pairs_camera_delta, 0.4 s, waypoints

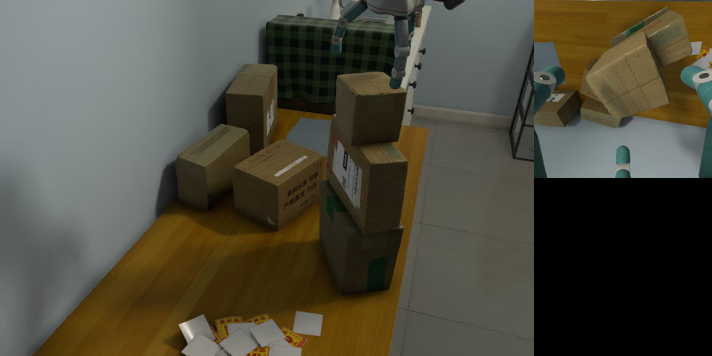R 189 -205 837, -5 70 71, -75 45 -49, 128, tips 0 -72 147, 63 36 147, -62 36 146. Camera 724, -1 -85 -52

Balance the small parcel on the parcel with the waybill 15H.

position x=+54 y=-22 z=+36 rotation rx=+0.0 ry=+6.4 rz=+4.0 grip=+14 thumb thumb_x=+0 thumb_y=-10 thumb_z=+0 index index_x=+8 index_y=+5 index_z=+0 middle middle_x=-9 middle_y=+5 middle_z=+0
